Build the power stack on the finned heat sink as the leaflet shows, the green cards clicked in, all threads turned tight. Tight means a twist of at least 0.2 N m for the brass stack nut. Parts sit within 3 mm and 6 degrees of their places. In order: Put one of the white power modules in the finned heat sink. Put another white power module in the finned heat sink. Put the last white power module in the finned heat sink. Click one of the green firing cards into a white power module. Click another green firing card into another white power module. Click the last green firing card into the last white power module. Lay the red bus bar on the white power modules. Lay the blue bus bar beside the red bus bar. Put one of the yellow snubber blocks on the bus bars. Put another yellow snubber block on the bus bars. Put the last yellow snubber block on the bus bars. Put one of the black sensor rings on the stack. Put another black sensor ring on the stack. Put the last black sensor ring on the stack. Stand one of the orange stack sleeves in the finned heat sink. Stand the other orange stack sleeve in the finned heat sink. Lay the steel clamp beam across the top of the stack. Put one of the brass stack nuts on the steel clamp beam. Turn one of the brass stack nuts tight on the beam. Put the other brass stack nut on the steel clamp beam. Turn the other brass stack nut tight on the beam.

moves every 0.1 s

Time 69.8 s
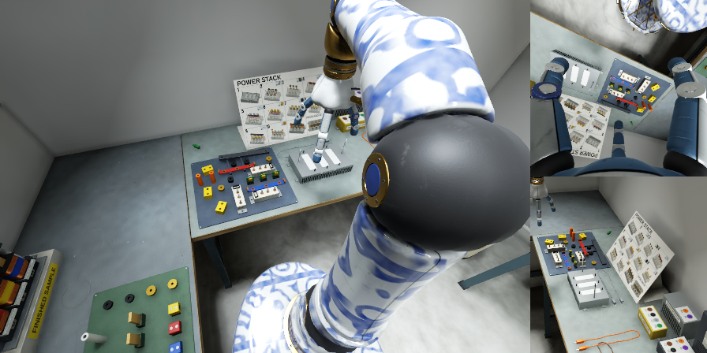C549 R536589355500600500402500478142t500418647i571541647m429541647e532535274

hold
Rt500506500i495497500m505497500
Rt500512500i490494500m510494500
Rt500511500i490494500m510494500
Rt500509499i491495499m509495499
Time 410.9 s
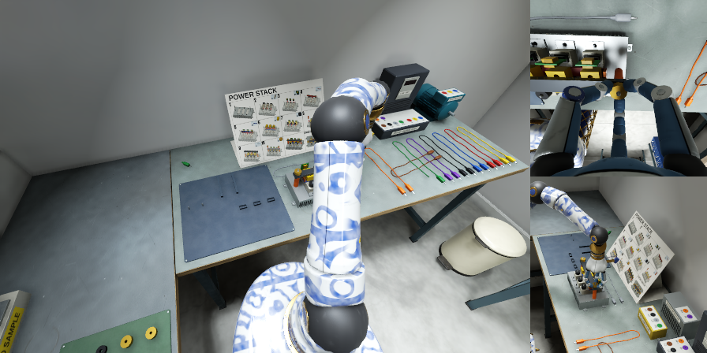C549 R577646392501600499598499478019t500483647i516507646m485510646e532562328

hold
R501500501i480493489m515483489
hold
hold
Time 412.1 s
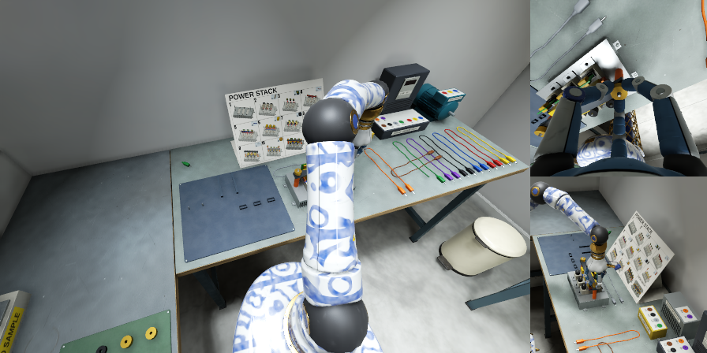C549 R577646392501600499571498430018t500484646i516504645m485510646e529564329

Ri478499490m515482488
hold
Ri477500490
hold
R501500500500502500500i477501489
R501500500500513500500
R501500500500525500500i477502489m515481488
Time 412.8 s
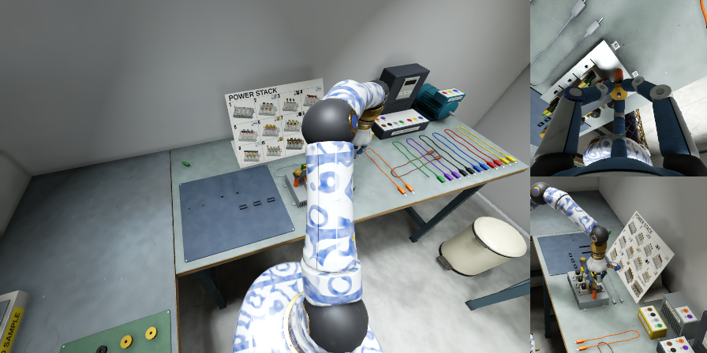C549 R577646392501600499563498423018t500484646i516504645m485511646e529564330

R500500500500531500500
R500500499500530500500i477504490m514479488
R500500499500520500500
hold
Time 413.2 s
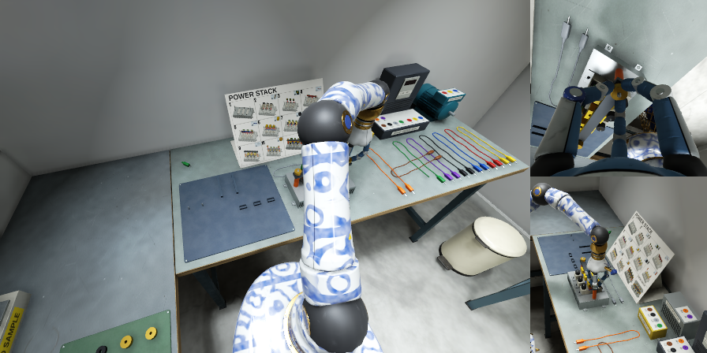C549 R577646392501600499534498406018t500484646i516504645m485512646e527565331

Ri476505490m513477488
hold
hold
R500500499500514500500t501515492m513476487
R500500499500525500500
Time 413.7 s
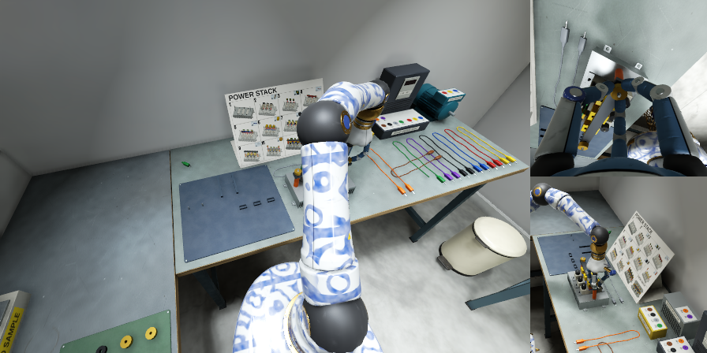C549 R578646392501600499523499403018t500484646i516504645m485512646e527566331

R500500499500520499500
hold
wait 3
Rt500508497i488502496m509489495
Rt500499500i499500500m501500500
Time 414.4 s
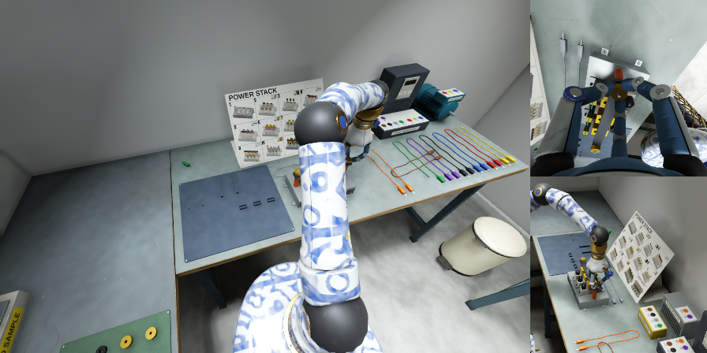C549 R578646392501600499512499401018t500484646i516503645m485512646e526566331

Ri501501500m499500500
Rt500499500i501502500m498500500
Rt500499500i501503500m497500500
Rt500498499i501503500m497500500
